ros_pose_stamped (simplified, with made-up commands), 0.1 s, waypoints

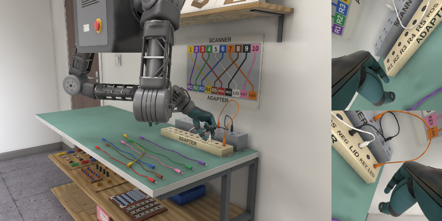R 320 -200 102, 0 -51 -86, 100 -8 5, 12, tips 15 28 124, 15 66 125, 7 44 74, -10 40 66. L 294 160 92, 1 47 -88, -100 -6 -5, 13, tips 15 -27 124, 16 -66 125, 6 -44 74, -10 -40 66. Base. Camera -510 -971 444, 60 77 -20, 79 -61 0
right_pose: {position: {x: 0.3199, y: -0.1996, z: 0.1024}, orientation: {x: 0.712, y: 0.649, z: -0.179, w: 0.198}}
right_gripper: {position: 0.0119}
right_thumb: {thumb_x: 0.0150, thumb_y: 0.0280, thumb_z: 0.1241}
right_index: {index_x: 0.0154, index_y: 0.0661, index_z: 0.1252}
right_middle: {middle_x: 0.0065, middle_y: 0.0437, middle_z: 0.0740}
right_ring: {ring_x: -0.0099, ring_y: 0.0404, ring_z: 0.0662}
left_pose: {position: {x: 0.2935, y: 0.1597, z: 0.0924}, orientation: {x: -0.710, y: 0.661, z: 0.160, w: 0.183}}
left_gripper: {position: 0.0126}
left_thumb: {thumb_x: 0.0154, thumb_y: -0.0274, thumb_z: 0.1243}
left_index: {index_x: 0.0155, index_y: -0.0662, index_z: 0.1252}
left_middle: {middle_x: 0.0065, middle_y: -0.0438, middle_z: 0.0742}
left_ring: {ring_x: -0.0097, ring_y: -0.0405, ring_z: 0.0658}
base: {forward: 0.0000, left: 0.0000, turn_left: 0.000}

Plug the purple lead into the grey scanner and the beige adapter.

right_pose: {position: {x: 0.2747, y: -0.2087, z: 0.0774}, orientation: {x: 0.643, y: 0.635, z: -0.303, w: 0.302}}
right_thumb: {thumb_x: 0.0150, thumb_y: 0.0281, thumb_z: 0.1241}
right_index: {index_x: 0.0157, index_y: 0.0666, index_z: 0.1252}
right_middle: {middle_x: 0.0064, middle_y: 0.0438, middle_z: 0.0742}
right_ring: {ring_x: -0.0099, ring_y: 0.0402, ring_z: 0.0665}
left_pose: {position: {x: 0.2703, y: 0.2032, z: 0.0824}, orientation: {x: -0.643, y: 0.634, z: 0.304, w: 0.303}}
left_gripper: {position: 0.0123}
left_thumb: {thumb_x: 0.0149, thumb_y: -0.0280, thumb_z: 0.1246}
left_index: {index_x: 0.0154, index_y: -0.0664, index_z: 0.1252}
left_middle: {middle_x: 0.0057, middle_y: -0.0438, middle_z: 0.0742}
left_ring: {ring_x: -0.0098, ring_y: -0.0407, ring_z: 0.0643}
base: {forward: -0.0001, left: 0.0001, turn_left: 0.000}
